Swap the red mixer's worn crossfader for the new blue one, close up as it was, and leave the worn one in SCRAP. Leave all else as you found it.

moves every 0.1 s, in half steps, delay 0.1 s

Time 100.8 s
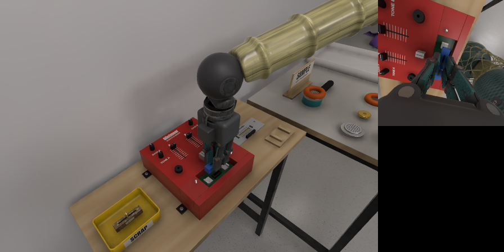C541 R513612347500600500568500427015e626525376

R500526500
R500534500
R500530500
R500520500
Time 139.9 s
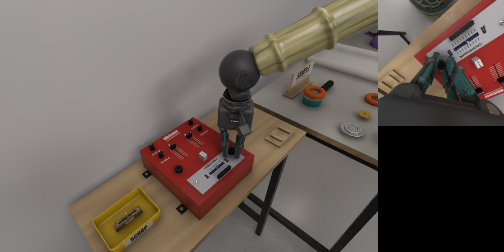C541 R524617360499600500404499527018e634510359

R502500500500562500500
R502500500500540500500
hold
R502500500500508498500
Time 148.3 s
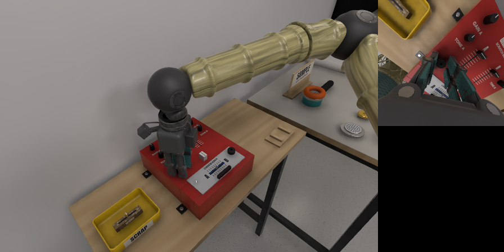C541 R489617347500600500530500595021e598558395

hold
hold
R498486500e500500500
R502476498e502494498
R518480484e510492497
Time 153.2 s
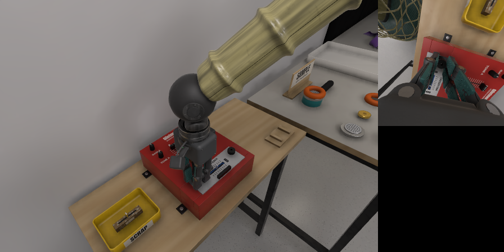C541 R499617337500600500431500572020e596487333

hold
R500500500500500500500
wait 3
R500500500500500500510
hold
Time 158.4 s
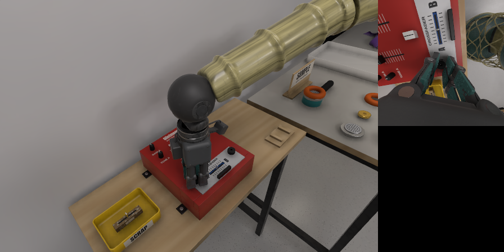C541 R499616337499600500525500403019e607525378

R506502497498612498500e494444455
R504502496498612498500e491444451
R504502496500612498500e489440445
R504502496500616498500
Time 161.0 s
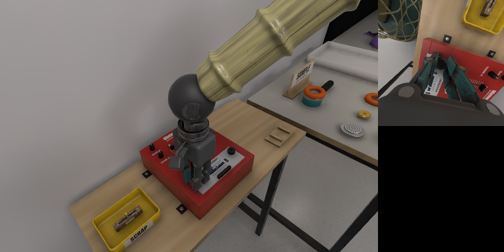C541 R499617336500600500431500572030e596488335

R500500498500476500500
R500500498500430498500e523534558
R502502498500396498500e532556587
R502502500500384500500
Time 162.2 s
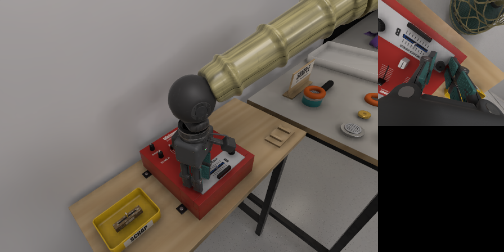C541 R499617336500600500463500407030e607518372

R500500500500392498500e500554540
R500500500500392498500
R500502500500394500500e499550532
R500500498500394500500
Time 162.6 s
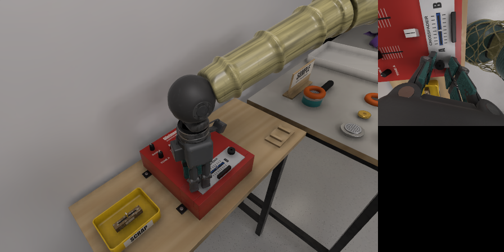C541 R499616336500600500534500406030e607530381

R500500498498394500500e497548528
R498500498500392500500e497550528
R500500500500392500500
R500500500500394498500e498542524
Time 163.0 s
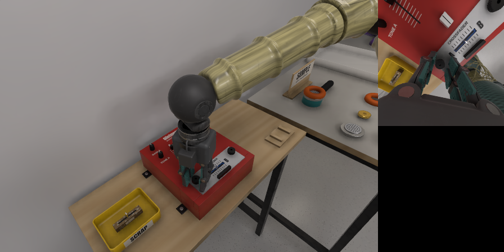C541 R499616336500600500591500460030e607540387

R500500500500394500500
R500500500500392500500e494544520
R500498498500392500500
R498500498500400500478e493538515
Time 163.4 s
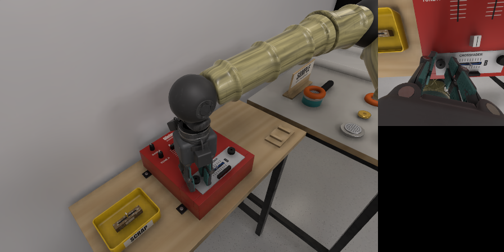C541 R500616337500600500588500548030e606549392

R498500498500438500500
R500502500
hold
R500500498500508498500
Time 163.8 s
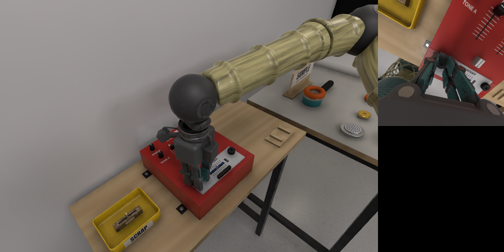C541 R500616337499600500556500583020e605555394

R500500498500544500500e501484494
R500500498500586500500
R500500498500606500500e505462484
R500500498500608500500
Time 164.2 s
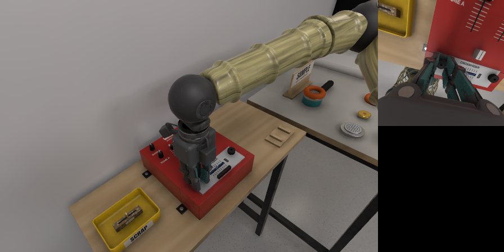C541 R499616337500600500579500561019e605551392

R502502498500608500500e506460480
R502502498500610500500
R502502500500610500500e504456476
R504502500500610500500e504460478
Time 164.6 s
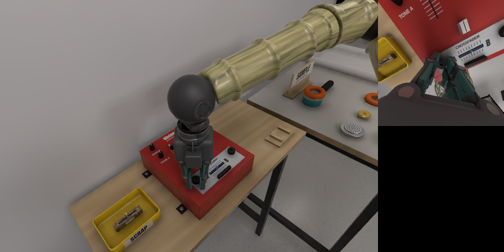C541 R499616336500600500599500485019e606542388

R504502498500610500500
R504502498500610498500e501452470
R504502498500610498500
R506502499498610498500e501452468
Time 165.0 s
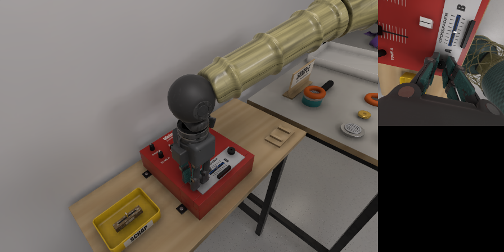C541 R499616337499600500565501424019e607532383

R506502497500608500500
R506502497500610498500e496446461
R504502496498614498500
R504502496498616498500e493444451
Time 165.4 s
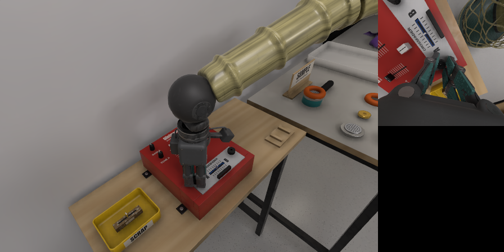C541 R499616337499600501479500402019e607521375

R504502496500614500500
R504502496500616500500e487438441
R504502496500618498500e482438436
R502502496498620498500
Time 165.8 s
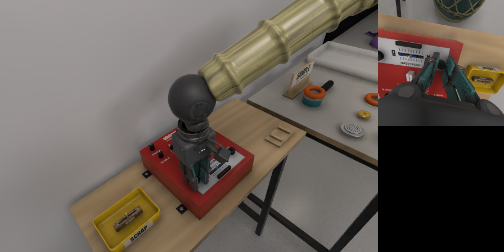C541 R499617337499600500412499452018e605508363

R502502496498622500500e475434419
R502502496500620500500e472436415
R502502496500620500500e467438406
R502502498500590500500
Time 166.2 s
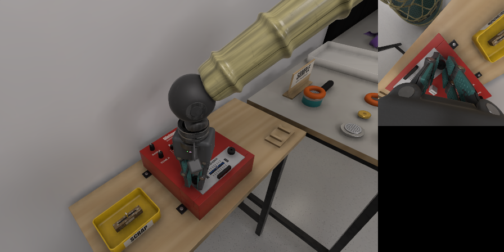C541 R499617336499600500408500538018e600495346

R502502498500542498500
hold
hold
R500500500500500500500
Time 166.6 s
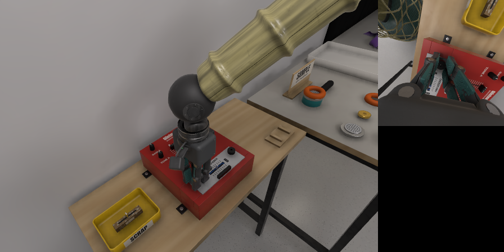C541 R499617336500600500430500571018e597489337

hold
hold
hold
R500500500500500500512
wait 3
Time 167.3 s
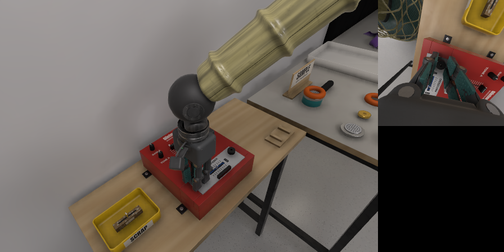C541 R499617336500600500429500571030e597489337

R500500498500496500500
R500500498500458500500
R500502498500410498500e525544573
R502502500500386498500e531562593
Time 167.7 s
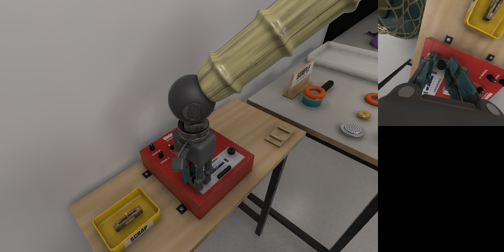C541 R499617336500600500421500561030e598490339

R500502500500382500500e530568591
R500500498500384500500
R500500498500384498500e519566574
R500500498500384498500
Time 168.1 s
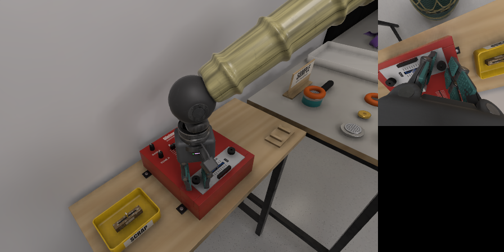C541 R499617336500600500402500479030e604504358

R500502500498386500500e512564561
R498500498498388500500e509562557
R498500500500388500500e505560551
R500500500500390500500
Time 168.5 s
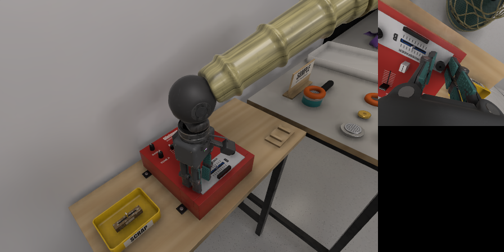C541 R499617336500600500453500412030e606518372

R500500498500392498500e500554540
R500500498500392498500
R498502500500392500500e501550534
R500500498500394500500
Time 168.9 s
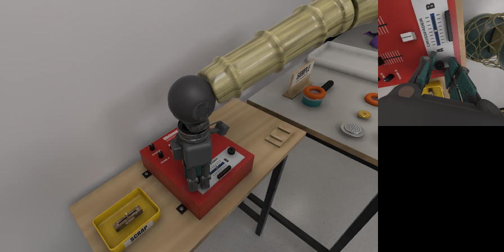C541 R499617336500600500534500406030e607529380

R500500498500394500500e499548528
R500500500500392500500
R500500500500392498500e496546526
R500500498500394498500
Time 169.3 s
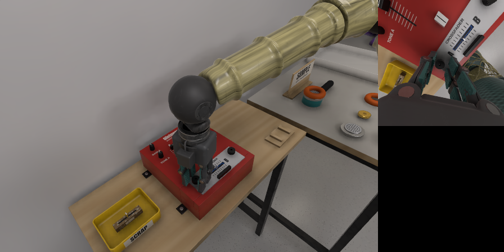C541 R499617336500600500592501460030e607539387

R498500500498394500500e496544522
R500500500498392500500e496546522
R500500500500392500500e494544520
R500500498500394500500
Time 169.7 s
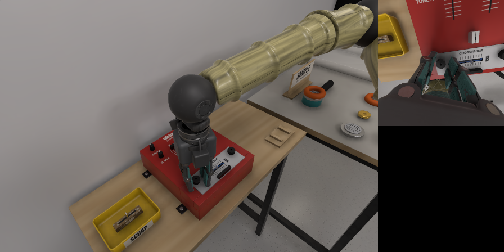C541 R500616337500600500592500539030e606549392

R500500498500418500479e495530512
R500500500500460500500
hold
hold
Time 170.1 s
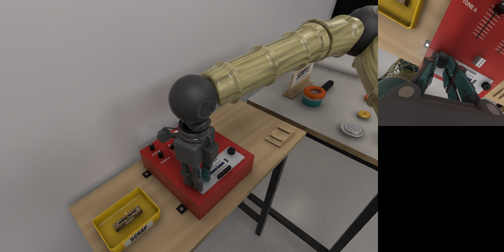C541 R500616337500600500556500583021e605555394

R498500500500524500500
R498500500500566500500e503476490
R498500500500596500500
R500500500500606500500e506462482
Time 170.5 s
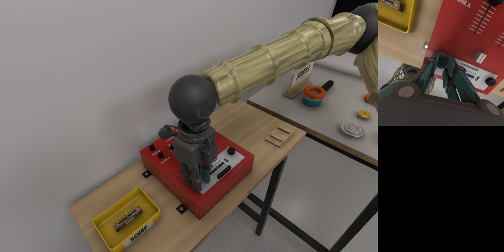C541 R500616336500600500573500569020e605553393

R500500502500608500500
R502502502500608500500e506460480
R502502502502608500500e504460480
R504502502502606498500
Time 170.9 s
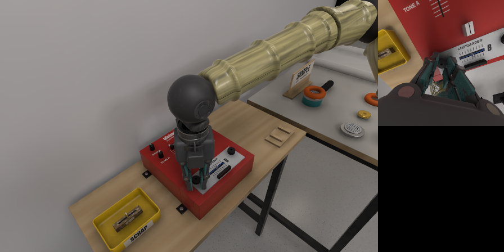C541 R499616336500600499600500496020e606544389

R506502503500606498500e504454474
R506502501500608498500e504456474
R508502501500608498500e501456472
R508502501500608498500e501452468
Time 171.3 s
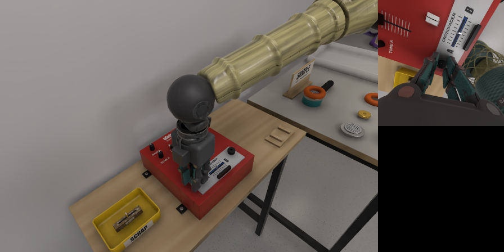C541 R498616336499600499567500426020e607535384

R508502499500610498500e499448464
R510502497500612496500e498446462
R510502497500612496500e494444457
R511502495498612498500e494442453
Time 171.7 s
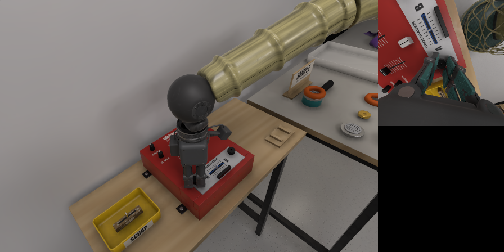C541 R498616337498600500502500400020e607524377

R509502495498612498500e493440451
R509502493498614498500e487440447
R509502493498616498500e486440440
R507502493498616498500e482438432
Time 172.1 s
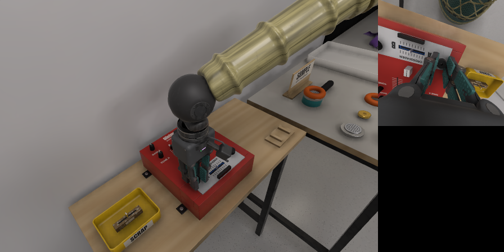C541 R498617337499600501427499432020e606511366

R505502492498618498500e479436426
R505502492498614500500e475438423
R503502492498602500500e475444427
R502502496498584500500e476454435
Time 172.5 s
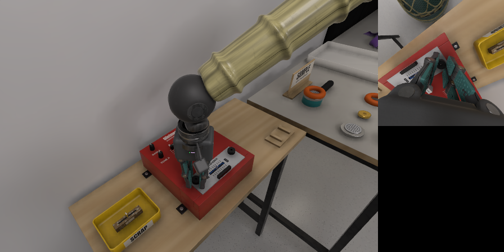C541 R499617336499600500402499522019e602498351

R502502498500564500500
R502502498500544498500e485478462
R502500498500524498500
hold
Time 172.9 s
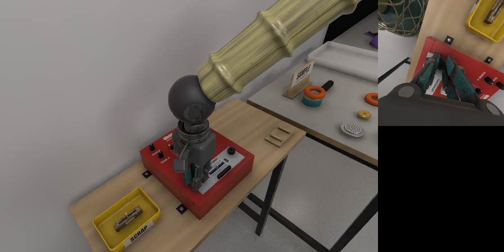C541 R499617336499600500422499563018e598490340

hold
R500500498500500500500
hold
hold
hold
R500500500
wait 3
R500500500500500500512
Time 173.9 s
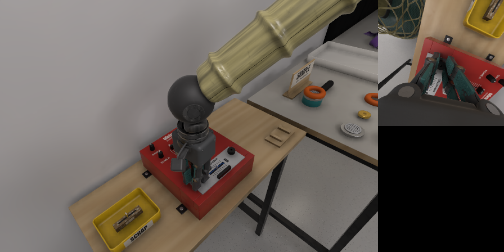C541 R499617336500600500426500567018e597490339

hold
R502500498500502500500
hold
hold
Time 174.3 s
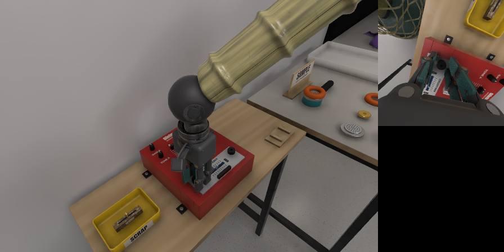C541 R499617336500600500426500568030e597490339

hold
R500484500
R500470502500498500500
R501468508500484500500
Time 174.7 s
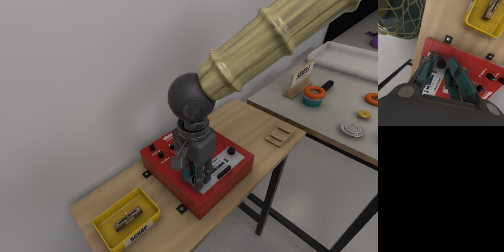C541 R499615336500600500426500568030e598490338

R500478518500464500496e528524539
R503490534498434498500e535548574
R505498551500408498500e538566592
R505502557500398500500e538574592
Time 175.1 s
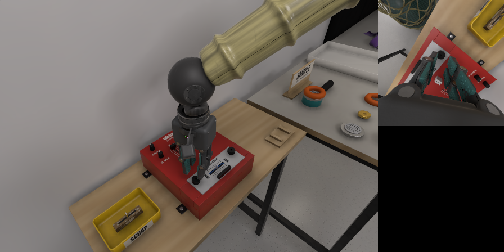C541 R499610342500600500407500536026e605495346

R503502555500396500500e534574584
R503502555500396500500e531572575
R505502553500400498500e526568565
R504500541500422498500e520552544
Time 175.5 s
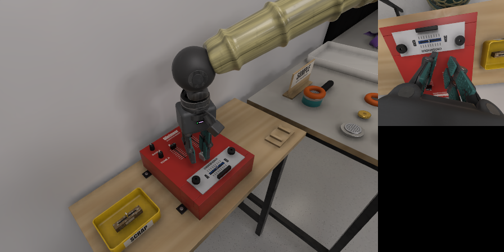C541 R500611353500600500405500468026e613511365

R502500526500450500500e512532525
R499500512502474500500e505514513
hold
hold
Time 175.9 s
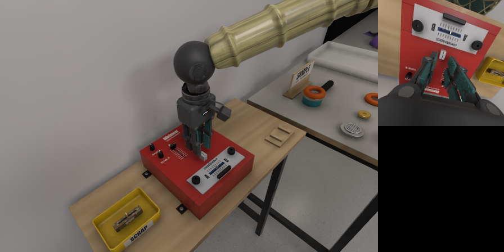C541 R501611360500600500427500432026e616519372

hold
hold
R500506500
R502516500
R502526500
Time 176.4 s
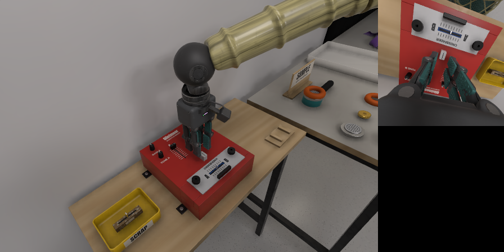C541 R501611360500600500427500432026e615519372

R500532498
R500524498
R500512500
R500504500
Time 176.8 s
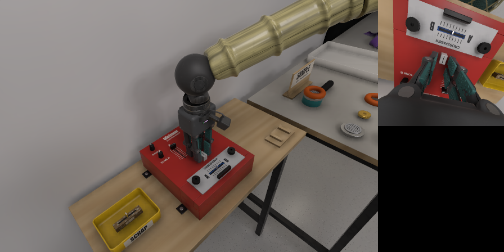C541 R501617360500600500427500432026e614520373

hold
R500500498500500500481
hold
R500498500
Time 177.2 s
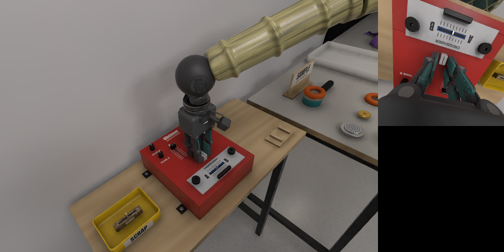C541 R501618359500600500427500432014e614520373

hold
hold
hold
R500486500e506502501
R500472498e510500497
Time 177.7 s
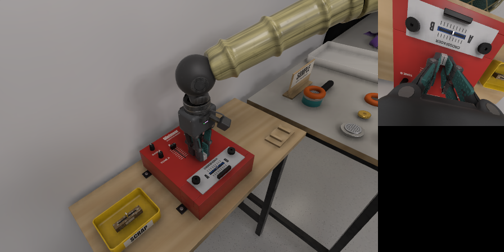C541 R501618360500600500427500432012e614520373

R507472491
R516480479
R530490463
R541498452e533492487
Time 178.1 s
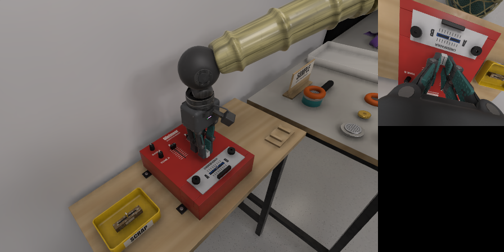C541 R504612357500600500427500432012e617519372

R534500461e527498494
R516504481e512502499
R503512494
R500518498
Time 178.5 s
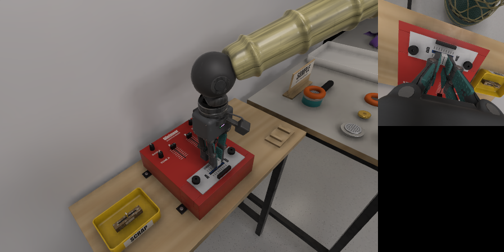C541 R510613350500600500427500432012e623518370

R500512500
R500508500
hold
hold
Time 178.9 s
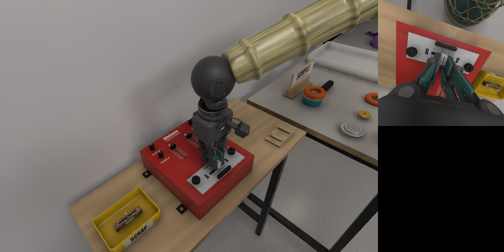C541 R510615350500600500427500432012e622518370

hold
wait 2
R498502500
R498506500
R498512500
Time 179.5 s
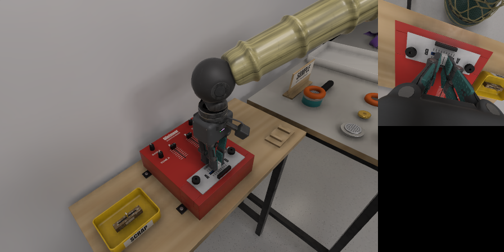C541 R510616350500600500427500432012e622519370

R498514502
R498514500
R498520500
hold
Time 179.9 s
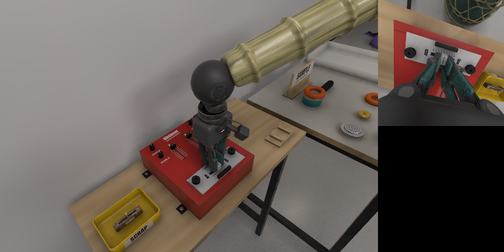C541 R510617350501600500427500432012e621519371

R498520502
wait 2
R498512502
R498504500
R498500500
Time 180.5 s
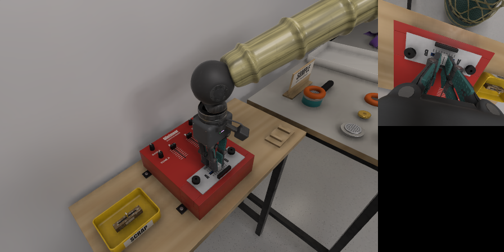C541 R510617350501600500427500432012e621519370

R498498502e504504504
R496496502
hold
hold
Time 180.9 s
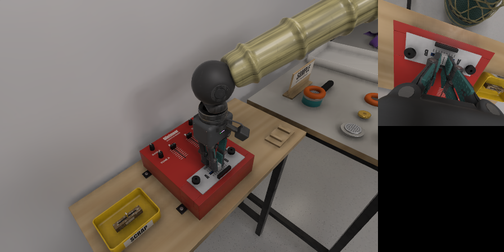C541 R510617350501600500427500432012e621519371

R496498502500500500522
hold
hold
R500500498
hold
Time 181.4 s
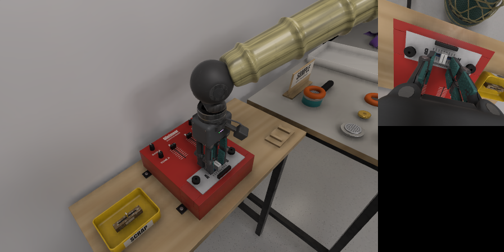C541 R509617350501600500427500432035e621519371

hold
R500500500
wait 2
R500482500
R500462498
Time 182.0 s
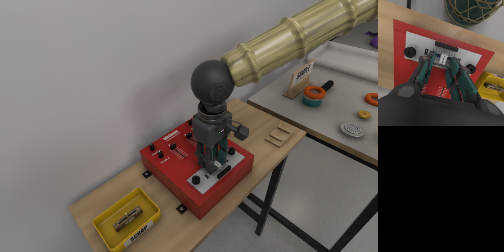C541 R510617350500600500427500432034e621519371

R505434490e526486482
R514414483500500500540e536482475
R525404472500500500540e547478468
R531402465500500500540e548476464
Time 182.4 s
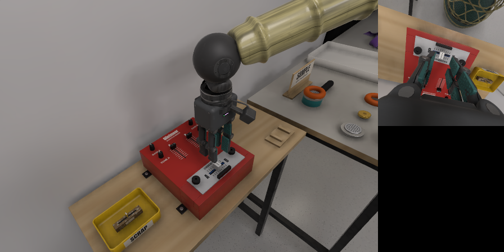C541 R511603348500600500427500432034e626516367

R520416476500500500540e535480469
R507434491500500500540e516486479
R498464500
R500488500
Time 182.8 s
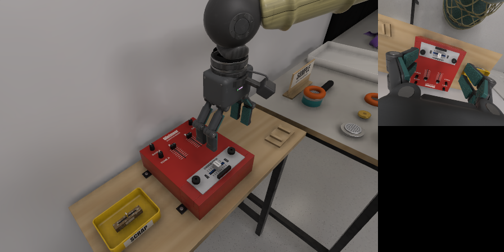C541 R516584343499600500427500432109e634512360

R500498500
hold
hold
hold
